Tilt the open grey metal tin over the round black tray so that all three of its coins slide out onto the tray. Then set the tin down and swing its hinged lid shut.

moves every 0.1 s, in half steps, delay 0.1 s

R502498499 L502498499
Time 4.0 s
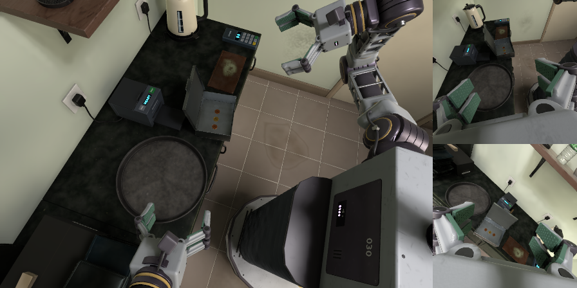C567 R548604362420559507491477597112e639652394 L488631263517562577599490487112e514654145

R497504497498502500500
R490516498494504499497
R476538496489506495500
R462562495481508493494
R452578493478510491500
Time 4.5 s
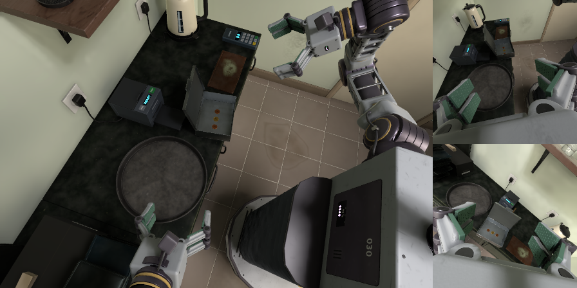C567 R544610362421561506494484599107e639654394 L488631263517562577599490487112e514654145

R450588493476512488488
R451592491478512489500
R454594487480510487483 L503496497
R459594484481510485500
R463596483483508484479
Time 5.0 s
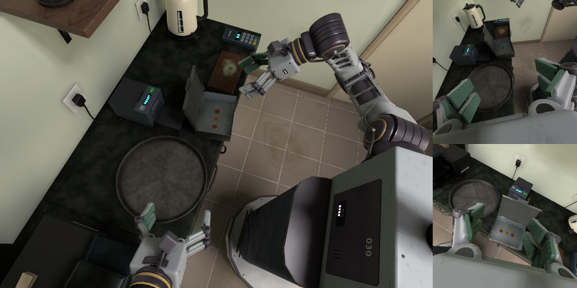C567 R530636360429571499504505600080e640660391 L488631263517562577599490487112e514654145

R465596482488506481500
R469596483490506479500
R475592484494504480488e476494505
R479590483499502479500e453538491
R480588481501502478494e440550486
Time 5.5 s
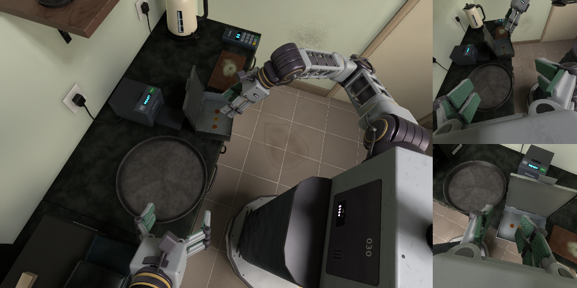C567 R521665355445583496511512599052e636660392 L488630263517562577599490487112e514654145

R480590481504502474500e439538488
R483588484508502473500e439528488
R486578489512500476500e446528485
R489564493510500482500
R492540498507502487500
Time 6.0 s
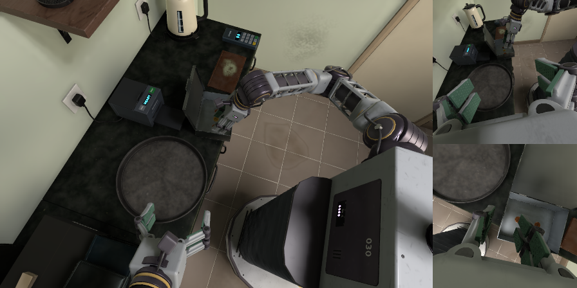C567 R516686351464593502514504599050e624667389 L488631263517562577599490487112e514654145

R496522499504502493500
R500508500503500497500
hold
hold
hold
hold
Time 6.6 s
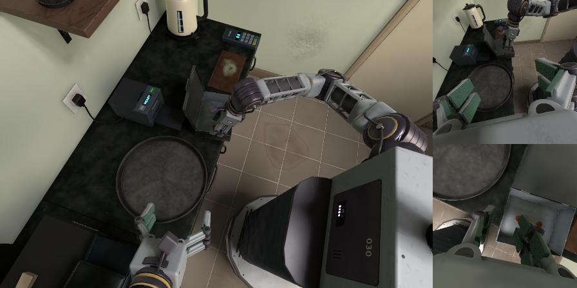C567 R515691351469595505515500599050e619670387 L488631262517562577599490487112e514654145

R502494499
hold
hold
R502498499
R500508500
R496522499
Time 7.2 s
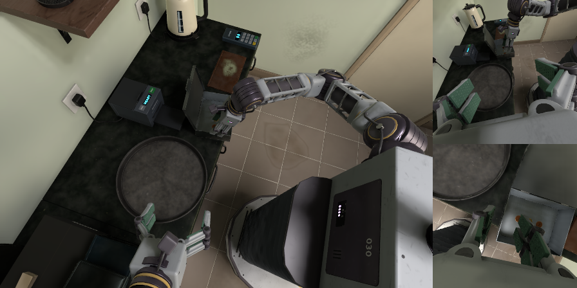C567 R515691351469595505515500599050e619670387 L488631263517562577599490487112e514654145

R490538500
R485552501500498500481
R483556502
R483554502500500500475
R485548501
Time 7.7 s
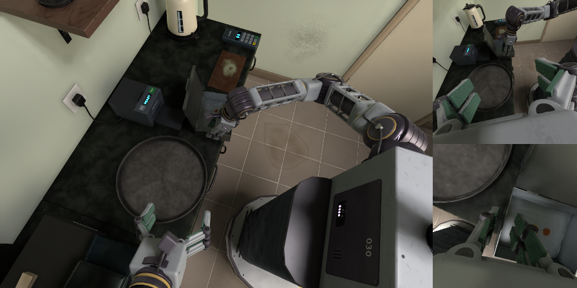C567 R511704352469595505514500599027e620673386 L488631263517562577599490487112e514654145

R489538502500500502500
R494524501
R498512500
R500502500
R500498500
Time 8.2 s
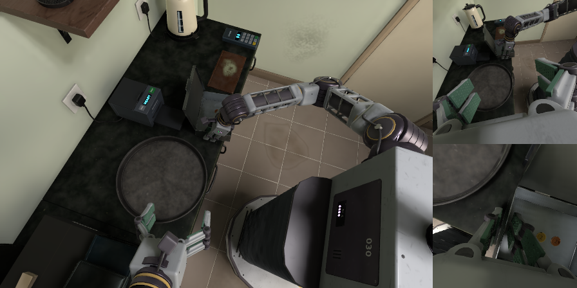C567 R508713352469595504514500599023e619675384 L488630263517562577599490487112e514654145

hold
R502498499500500500477
hold
hold
hold
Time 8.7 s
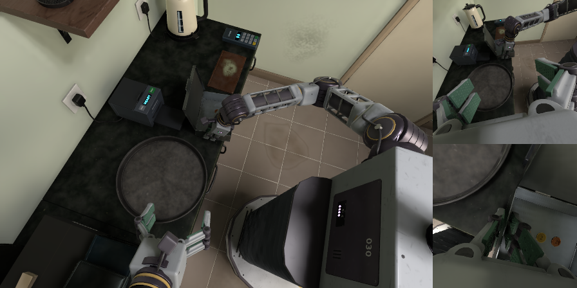C567 R508713352469595504514500599004e619676384 L488631262517562577599490487112e514654145

hold
hold
R502482500
R500466498
R496438493498500501500
R491416486493502503500
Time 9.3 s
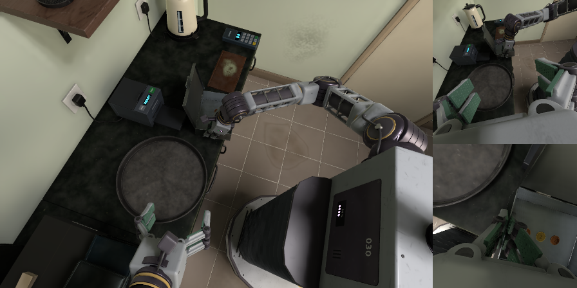C567 R508707351469595502514503599002e618675384 L488631263517562577599489487112e514654145

R481404469485504503500e451506489
R468410453476504505500
R459422445471504508500
R459430447471506508500
R461434446470506507500
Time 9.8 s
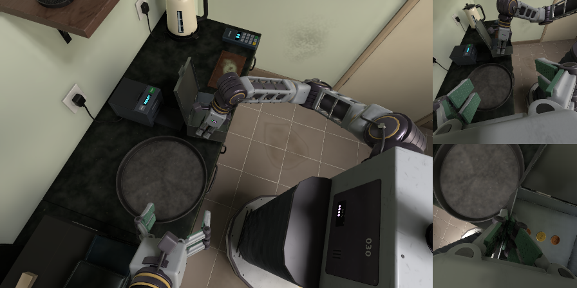C567 R499686340465591479519529594002e605678380 L488631263517562577599490487112e514654145

R463436448469506509500
R463440446471506510500
R461444448471508510500
R461448446471506510500e458520461
R461450448471506510500
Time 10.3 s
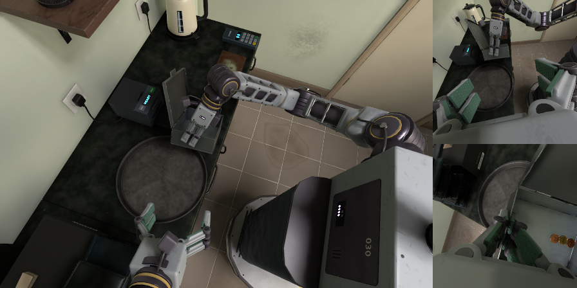C567 R488673327457579456521556580002e597681374 L488631263517562577599490487112e514654145

R461452446471508510500
R463456448471508510500
R463462448471506512500
R463466448471506512500
R462474450469508511500
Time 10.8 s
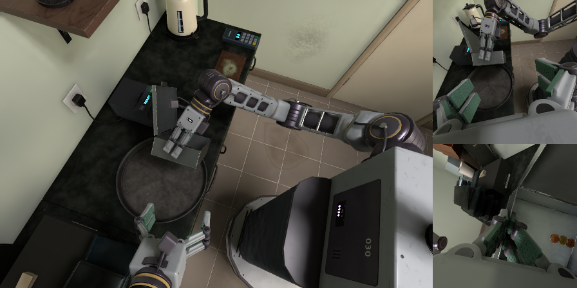C567 R477663313447557438519580557002e589687363 L488631262517562577599490487112e514654145

R462482450469508511500
R463490448471508512500e489534442
R464494451471508512500
R467496455473506510500
R474496463479506510500
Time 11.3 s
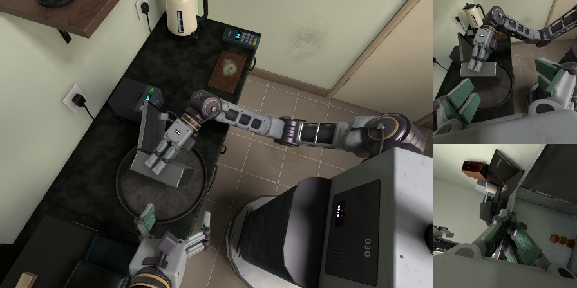C567 R465660299437530428512595529002e586696348 L488631262517562577599489487112e514654145

R484496474486504507500
R493496486491502504500
R499496496
R502494499
R504494501
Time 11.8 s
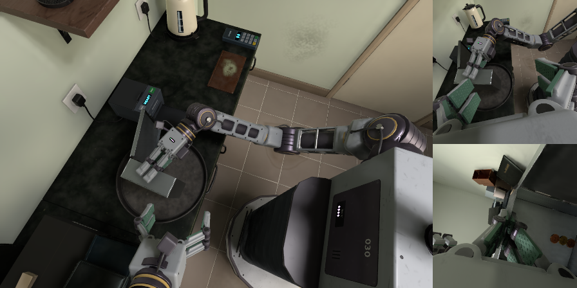C567 R461660293435520427509598519002e586699341 L488631262517562577599490487112e514654145

hold
hold
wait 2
R506494501
hold
hold
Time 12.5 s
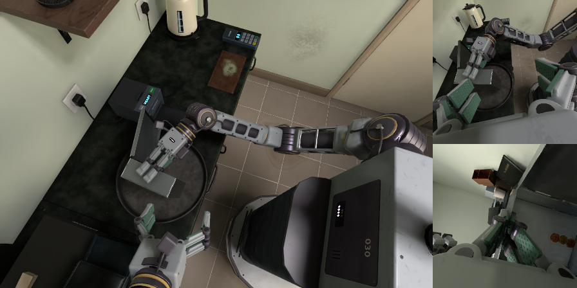C567 R461660294435520427508598519002e586699341 L488631262517562577599489487112e514654145

hold
R502494500497500503500
R502494499490500506500
R502496499482500508500
R504498501477500509500
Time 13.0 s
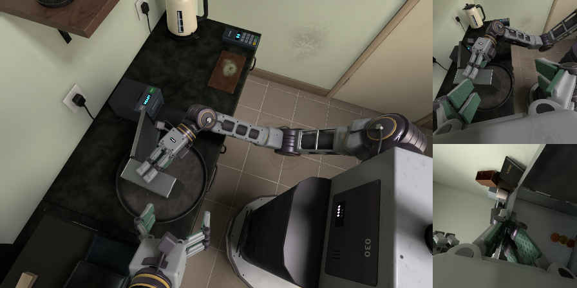C567 R461660293434512426505599511002e588701338 L488631262517562577599489487112e514654145

R507498506477500511500
R507494512475500511500
R508490516475500511500
R511486521475502511500
R514478526474502513500e508512459
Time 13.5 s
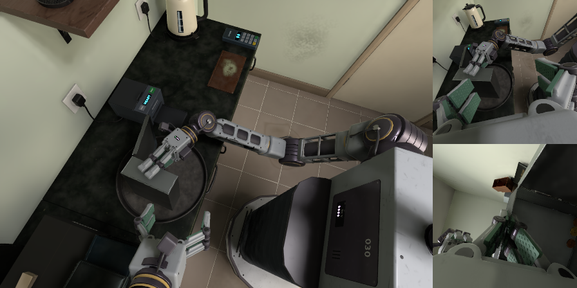C567 R462660296434490425496599490002e592705331 L488631262517562577599489487112e514654145

R516470528474500513500
R516468530477500511500
R514472530477500509500
R513478524484500508500
R509486514488500506500
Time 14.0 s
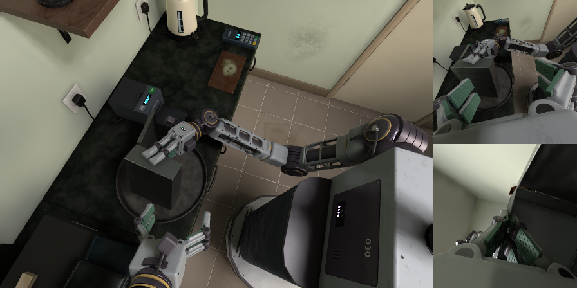C567 R466654304436468430487594469002e594708323 L488631262517562577599490487112e514654145

R506490508
hold
hold
R502494500497500503500
hold
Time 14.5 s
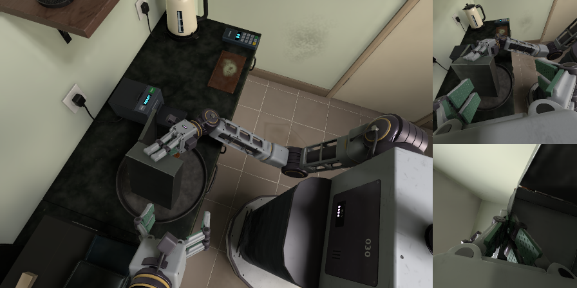C567 R466653305436465432486593466002e594708321 L488631262517562577599489487112e514654145

hold
R501498494504500499500
R498504483509500496500
R492514471518500494500
R488522464525500489500
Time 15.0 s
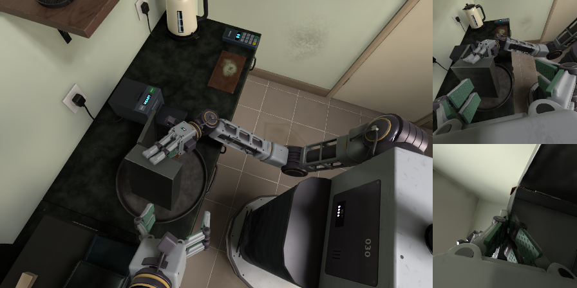C567 R465655302435470430488595471002e594708322 L488631262517562577599490487112e514654145

R488522464530500486500e483486537
R489518469532500487500e479482538
R493506476534498487500e473476545
R498498483534498487500e470472548
R503492495536500488500e470468550
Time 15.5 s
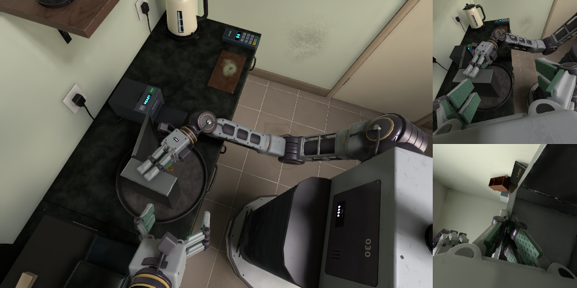C567 R461661294434501425501600500002e591705332 L488631262517562577599489487112e514654145

R508492508534500487500e472466551
R522492530534496487500e479464557
R536494547534492487500e487464563
R544494559536492488500e493462564
R543496561535492490500
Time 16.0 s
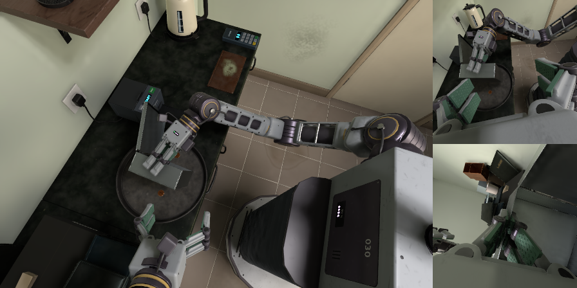C567 R466660300439534429514594533002e586696348 L488631262517562577599489487112e514654145

R542500559535492490500
R542508559535492490500
R542516559535492490500
R544524559535492490500
R544532559537492490500
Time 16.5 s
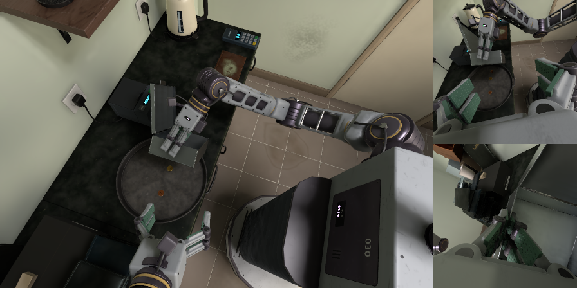C567 R477664317448561440520576561002e588686364 L488631262517562577599490487112e514654145

R542536559537492490500e517476535
R542538559537492490500e517478531
R542542559537492490500
R541546561539492491500
R542548559539492493500
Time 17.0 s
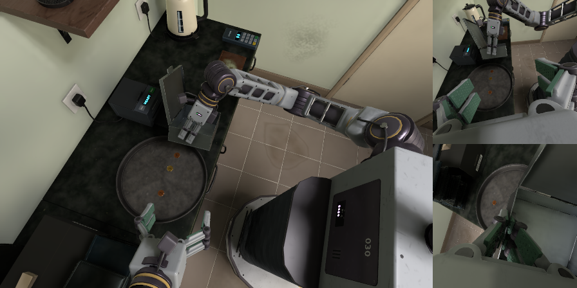C567 R488676333458582461520550584002e595680374 L488631262517562577599490487112e514654145

R544552559539494493500
R544554559539494493500
R542558559539494493500
R540566557539494493500
R536574549534496494500
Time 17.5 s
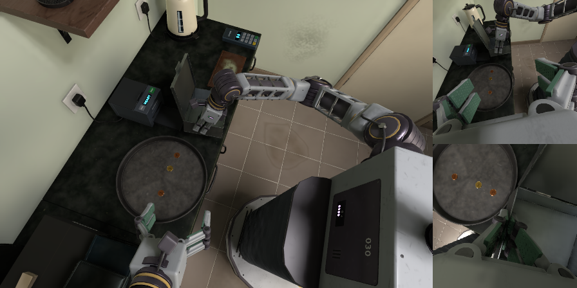C567 R500694351466594492516514598002e610674383 L488631263517562577599490487112e514654145

R529578542528496496500
R517566523517498498500
R509548506e504514491
R502530499506500499500
R500518498506500499524
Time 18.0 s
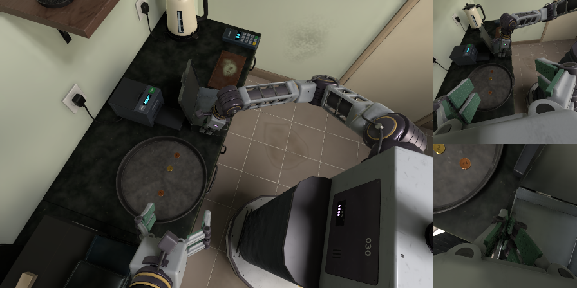C567 R504711357469595503514502599002e616675384 L488631263517562577599490487112e514654145

R502508499
hold
hold
R502498499
hold
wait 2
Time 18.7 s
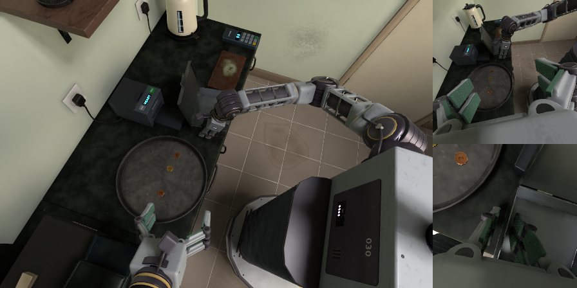C567 R504713356469595504514500599030e616675384 L488631263517562577599490487112e514654145

hold
R500498498
hold
R500498498
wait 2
R506478499
R513458499
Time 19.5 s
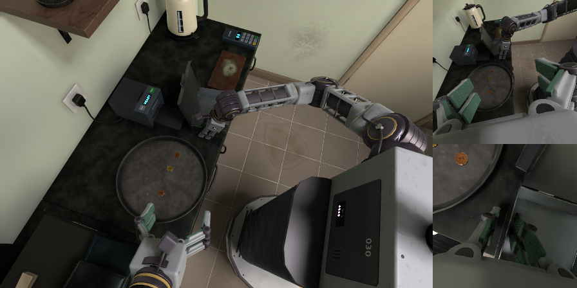C567 R503713356469595504514500599030e616676383 L488631263517562577599490487112e514654145

R518430502502494499500
R521410505505488497500
R516402512509478496500
R510408517512470493500
R505412522514468491500
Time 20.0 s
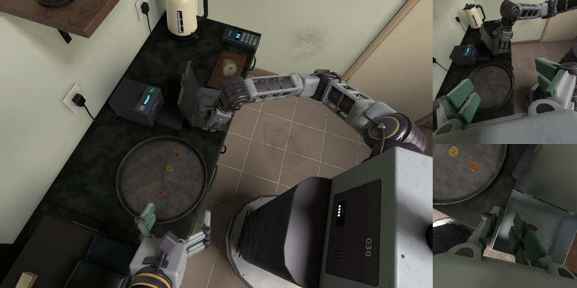C567 R507695357470595505505496600030e615669388 L488630263517562577599490487112e514654145

R498418524514468493500
R494424525514466493500
R492430527514466493505e467456511
R487436528514468493500e470448514
R485440527514468493507e473446512
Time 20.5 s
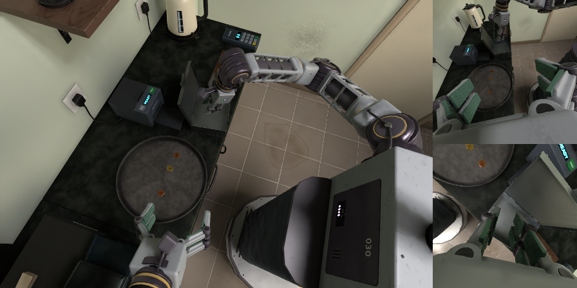C567 R506674364475596509473484595031e607658391 L488631263517562577599490487112e514654145

R483448527514468493500e470458505
R480454526514468495503e471462501
R478462524514468495500e475460502
R478464524514468493503e475458502
R477470521514466493500
